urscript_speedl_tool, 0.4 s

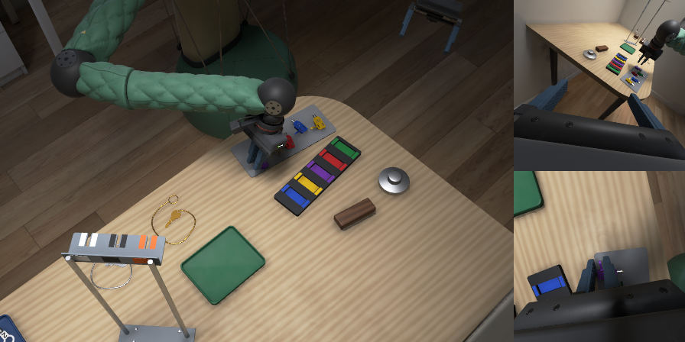R -53 1168 775, -27 94 -20, -61 -1 79, 15. L 392 1067 1073, -41 38 -83, -91 -15 38, 110. Camera 1963, -3 84 54, 100 4 0

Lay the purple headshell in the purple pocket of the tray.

speedl(in_tool([0.001, 0.002, 0.004, 0.00, 0.00, 0.00]), a=5) # right
rq_move(220) # right
speedl(in_tool([0.000, 0.001, 0.001, 0.00, 0.00, 0.00]), a=5) # left
rq_move(0) # left
